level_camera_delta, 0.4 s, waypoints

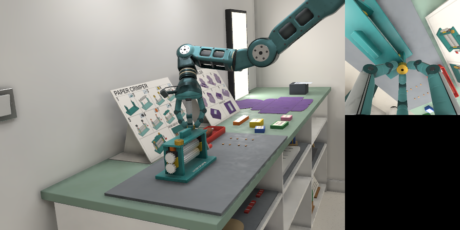R 43 278 1224, 0 100 0, 9 0 100, 25, tips 0 -21 152, 18 10 152, -18 10 152. Base. Camera 1277, -1 19 98, 100 7 0

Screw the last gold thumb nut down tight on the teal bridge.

R500500500500597500483t500508496i488493494m512493494
